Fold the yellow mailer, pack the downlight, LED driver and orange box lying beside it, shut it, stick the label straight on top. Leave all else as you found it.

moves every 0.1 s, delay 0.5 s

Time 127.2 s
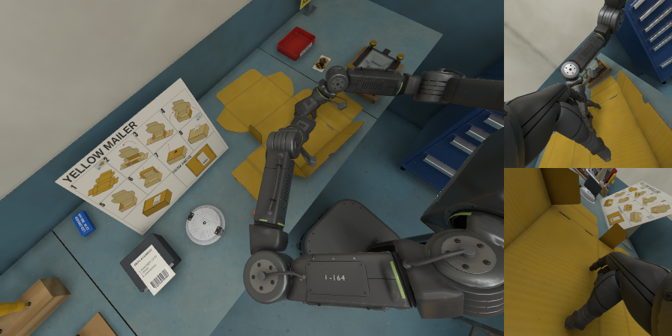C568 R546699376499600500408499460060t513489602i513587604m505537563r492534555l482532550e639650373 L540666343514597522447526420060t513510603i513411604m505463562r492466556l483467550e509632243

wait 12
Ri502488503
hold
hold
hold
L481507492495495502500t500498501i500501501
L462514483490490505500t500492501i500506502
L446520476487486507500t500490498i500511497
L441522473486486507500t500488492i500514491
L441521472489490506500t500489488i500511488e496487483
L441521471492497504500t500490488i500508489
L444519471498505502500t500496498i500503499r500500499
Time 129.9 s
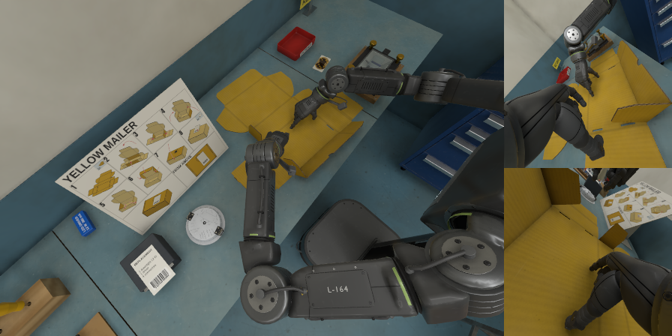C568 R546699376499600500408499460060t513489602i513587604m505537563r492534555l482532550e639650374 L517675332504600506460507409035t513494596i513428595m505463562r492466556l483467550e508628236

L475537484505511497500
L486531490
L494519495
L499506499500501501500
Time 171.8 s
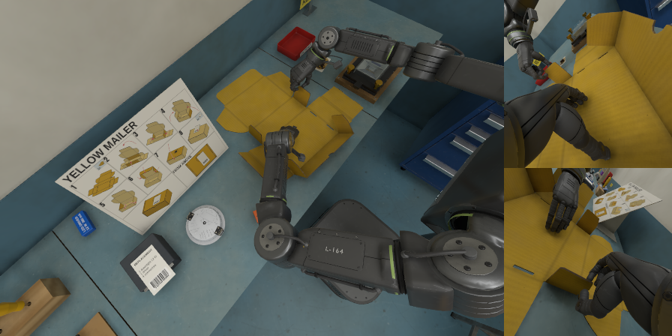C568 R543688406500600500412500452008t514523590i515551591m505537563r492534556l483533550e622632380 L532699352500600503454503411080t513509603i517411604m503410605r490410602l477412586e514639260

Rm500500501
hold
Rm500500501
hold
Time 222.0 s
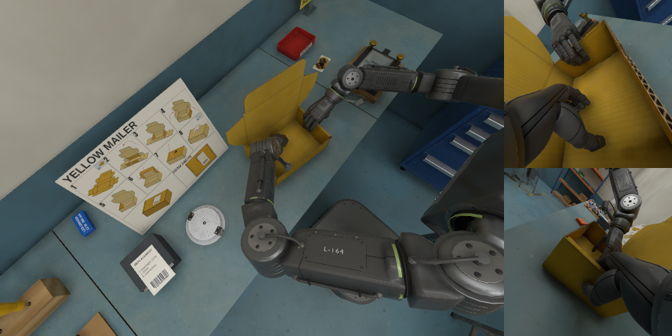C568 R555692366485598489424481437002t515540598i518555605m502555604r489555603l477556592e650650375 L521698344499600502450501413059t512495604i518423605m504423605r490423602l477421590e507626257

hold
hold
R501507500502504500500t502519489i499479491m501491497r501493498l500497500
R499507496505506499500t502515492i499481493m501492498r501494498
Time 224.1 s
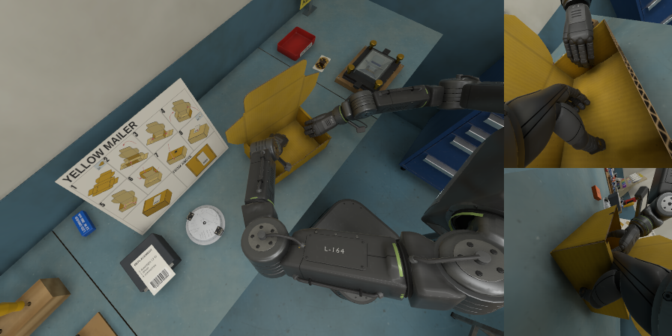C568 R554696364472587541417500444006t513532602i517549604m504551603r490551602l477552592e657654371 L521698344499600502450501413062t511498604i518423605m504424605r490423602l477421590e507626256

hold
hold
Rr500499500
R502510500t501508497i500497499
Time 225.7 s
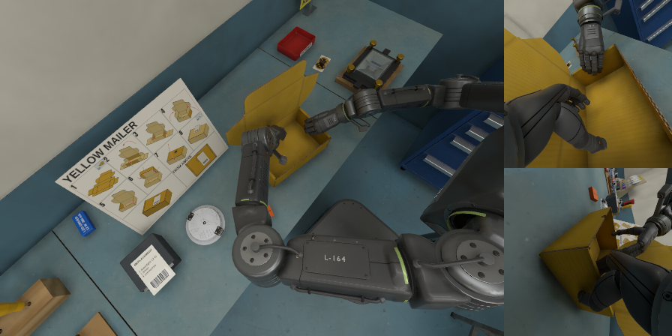C568 R553688364471586543417500444022t512523603i517556604m503559604r490558602l477559592e658654371 L517679341500600501447501415063t513499604i518423605m504423606r490423602l477421590e504618251

R549490530481513499500 L454501453504501497500e504498473
R552493532482513499500 L454501453504501497500
R552494532482514499500 L453501453504502497500
R543495526485511499500 L462501461
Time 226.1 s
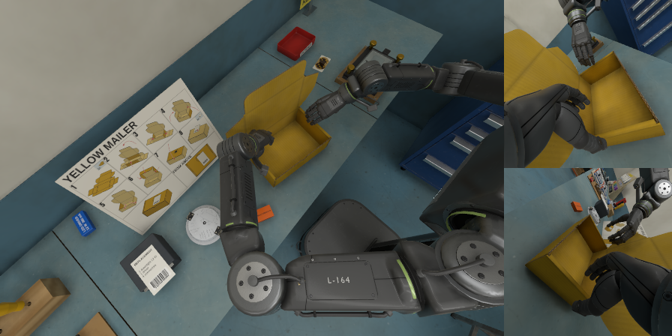C568 R556675366482595525416498446048t512509604i517570606m503570605r490570603l477573592e654647378 L504670329503600505444506417063t513499604i518423605m504423606r490423602l477421590e503614240

R527497516 L477500476502501499500
R512499506496503500500
hold
hold
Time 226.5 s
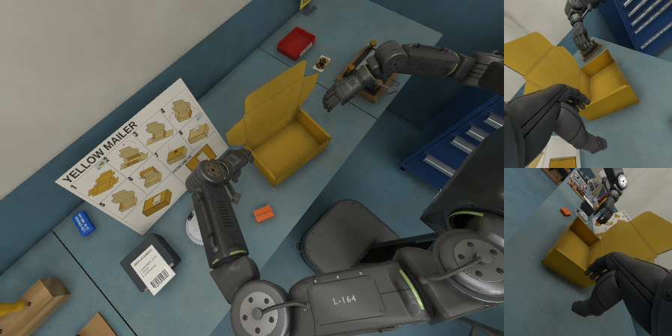C568 R572671375486599505409489460049t512508604i518570605m503571605r490570603l477573592e669641381 L489670314507599510443512419063t513499604i518423605m504423606r490423602l477421590e505613230

R501500500
Lm500499500
Lt500504500i500494499m500497499r500499500
Lt500515498i500483495m500488497r500493498l500498499
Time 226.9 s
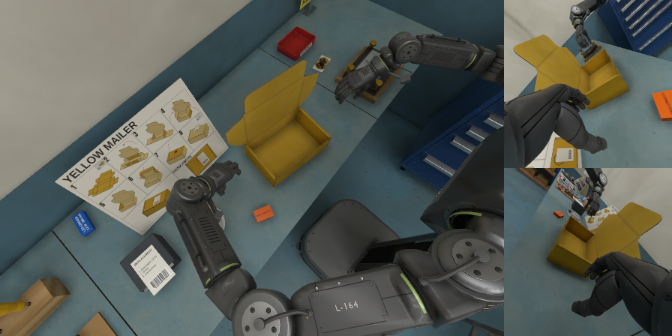C568 R581670380486599496406486468049t512508604i518570605m503571605r490570603l477573592e681636380 L481670306509599512442515420063t513499604i518423605m504423606r490423602l477421590e505614227

Lt499525492i500474489m500477492r500483495l500493497
Lt499526487i500475487m500475490r500473489l498481488
Lt498518488i500483489m500478489r500474487l497476481
Lt500509492m500487492r500483490l498482484
Lt501505495
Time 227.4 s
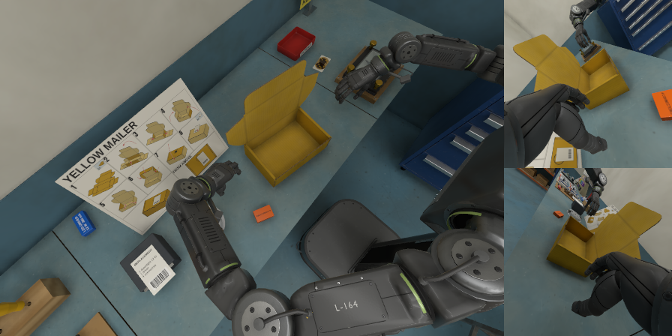C568 R581670381486599496406486469049t512508604i518570605m503571605r490570603l477573592e681636380 L481671306509599512442515420068t513501604i518420605m504421605r490422602l477421590e505614227

Lt501502497r500497498
R502499498499499501500 L499501497499499500500t501498501i500502502m500504503r500503502l500500499
R509494494497496505500 L490506487498497501500t500497503i500501501m500502501r500504504
R516488489495492510500 L480512474496494502500t500487509i499507504m500505502
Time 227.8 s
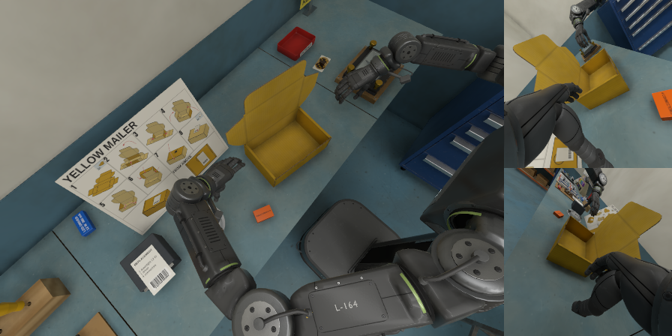C568 R581670381486599496406486469049t512508604i518570605m503571605r490570603l477573592e681636380 L481671306509599512442515420080t512527593i518392591m503393594r490394591l475402578e505614227

R522483485494489514500 L473516465495492503500t500498503i500503503m500502502
R524481484493488516500 L470518461495491504500t500490506i500506504m500504502
R524481484492487516500 L469519460495490504500t500505497i500499500m500500501
R523483485492488515500 L468519461494490504500t500495502i500504502m500503501e501500497
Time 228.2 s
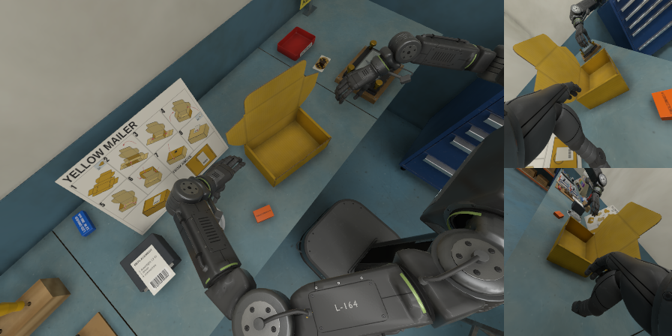C568 R581670380486599495406485468049t512508604i518570605m503571605r490570603l477573592e681636380 L480671305509599511443514419080t513530590i518391591m503391593r490391589l475399575e505614227

R516487490495491511500 L468519461494490503500t500505496i500498499m500499500e501501500
R509493494 L470518463494491503500e501502502
L479513473496494503500t500505497
hold
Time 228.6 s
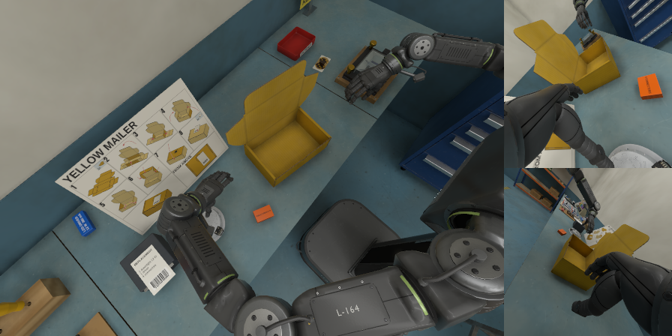C568 R587664375472595486414469459049t512508604i518570605m503571605r490570603l477573592e689633378 L471676294505600507450508414080t513522597i518397595m504395595r490394592l476400576e506614224

R501500500499500500500
hold
hold
hold
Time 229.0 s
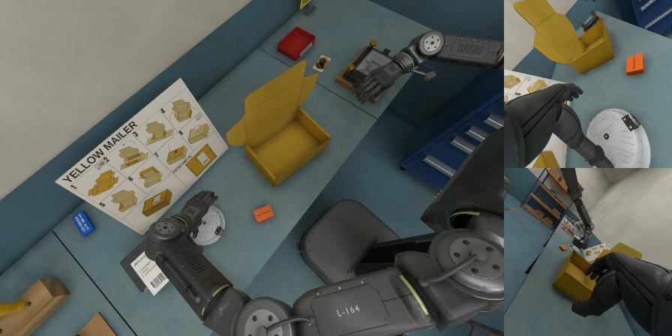C568 R592660372463590478423457453049t512508604i518570605m503571605r490570603l477573592e696630375 L460683281501600501460501408080t513525594i518395594m503395595r490394592l476400576e507615223

hold
hold
R502499499
hold
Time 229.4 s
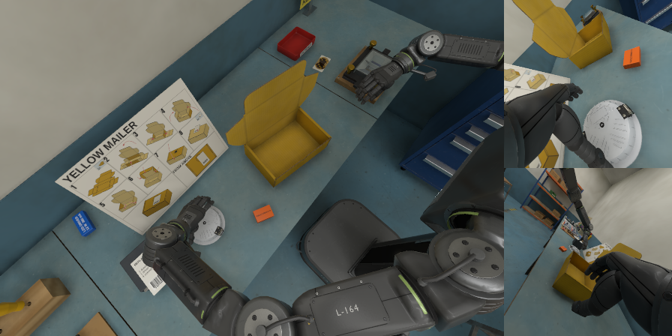C568 R592660372463590477423456453049t512508604i518570605m503571605r490570603l477573592e696630375 L459684279500600500461500408080t513527593i518395594m503395595r490394592l476400576e507615223

hold
R502500499
hold
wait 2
L501512499
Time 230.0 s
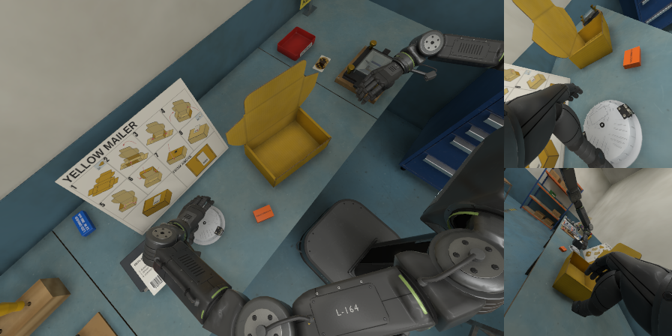C568 R592660372463590477423456453049t512508604i518570605m503571605r490570603l477573592e696630375 L459684279500600500461499408080t513527593i518395594m503395595r490394592l476400576e507615223

L501525499
L501535499
L501536499
L501529499
L501521500
L502512500
hold
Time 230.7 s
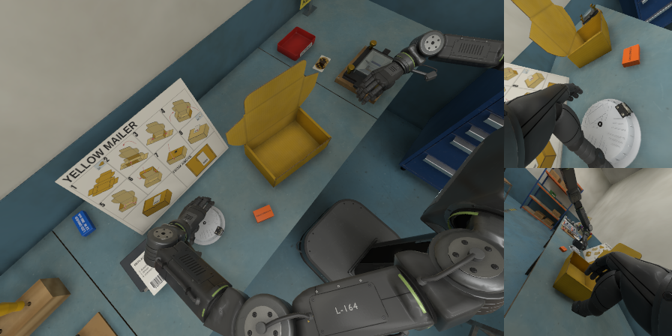C568 R592660372463590477423456453049t512508604i518570605m503571605r490570603l477573592e696630375 L459687279500600500461500408080t513527593i518395594m503394595r490394592l476400576e507617225

hold
hold
Lt500497502i500503502m500502502r500504503l501503503
Lt500492505i500508506m500508506r500510506l501508507
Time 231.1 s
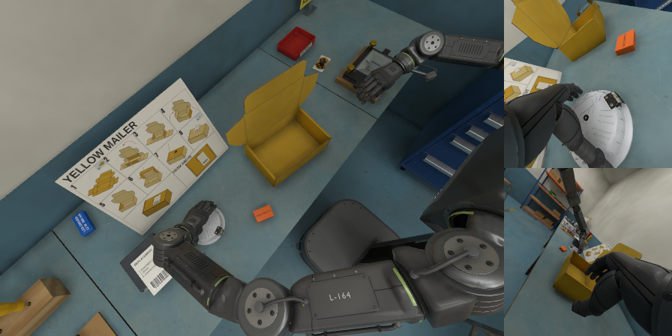C568 R592660372463590477423456453049t512508604i518570605m503571605r490570603l477573592e696630375 L459698279500600500461500408080t513527593i518395594m503394595r490394592l476400576e507623230

Lt500488508i500512508m500512508r500513508l501510508
Li500511507m500512507r500506504l500505504
Lt501493504i500503501m500500499l500499500
Lt500496501m500498497
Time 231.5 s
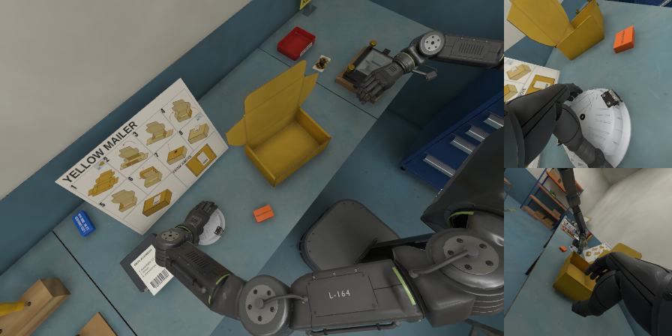C568 R592660372463590477423456453049t512508604i518570605m503571605r490570603l477573592e696630375 L459700279500600499461499408080t512527593i518395594m503394595r490394592l476400576e507624230

L500501499
Lt499494502i500506503m500504502r500502501l500502501
Li499507504l500503502
L501496499r500503501
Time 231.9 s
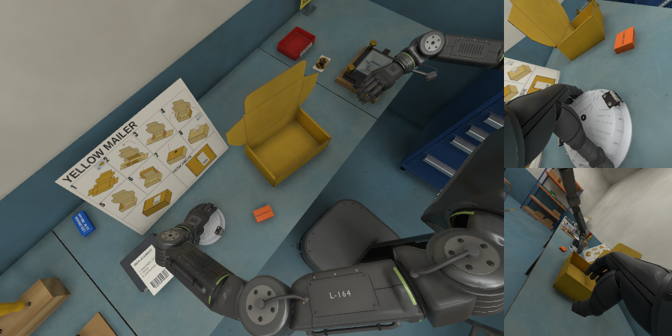C568 R592660372463590477423456453049t512508604i518570605m503571605r490570603l477573592e696630375 L459699279500600500461500408080t512523597i518401599m503402602r490404599l477408583e507624230

L501490499i499507503r500503501l499500500
L501474500t499495502i500508503
L502458501t499494502i500508503e497475481
L507447506500501500500t498493503m500504501r501503501
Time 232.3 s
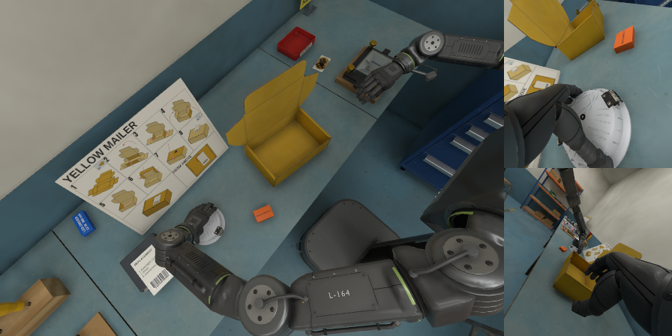C568 R592660372463590477423456453049t512508604i518570605m503571605r490570603l477573592e696630375 L459699279500600500461500408080t513519598i518401598m503400599r490403599l477409583e507624230

L515446512500502500500
L528457525500504500500t498491503i499509503
L539469535500507500500
L547480543500508499500t499489504i499509504m500505501r500504501
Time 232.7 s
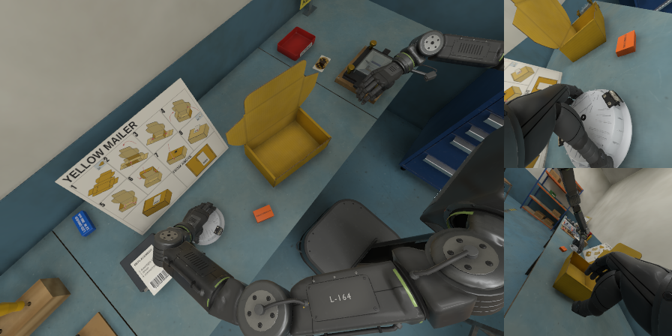C568 R592660372463590477423456453049t512508604i518570605m503571605r490570603l477573592e696630375 L459695279500600499461499408080t513519598i518402599m503401601r489405599l477412585e507622229

L551486546500509499500t499488504i499510504
L552489548501509499500e496498512
L553490547501510499500t499485505i499511504m500505501
L552492547501509499500
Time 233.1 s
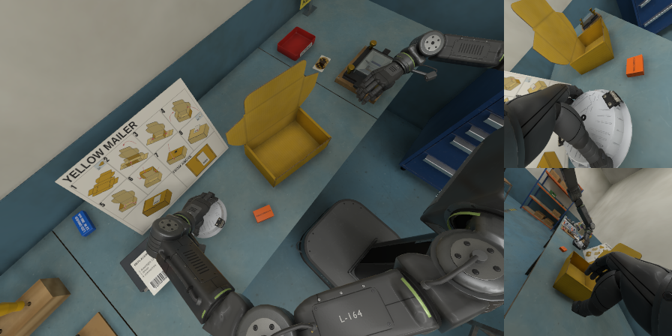C568 R592660372463590477423456453049t512508604i518570605m503571605r490570603l477573592e696630375 L464679284499600499459499409080t512519599i518403599m503402601r490405599l477412585e507613221

L552494546500509500500t499483505i499512504m501506501
L551496546500509500500
L550498545501509500500t499481505i499513504m501507501r501504502e494505535
L550501544501509499500
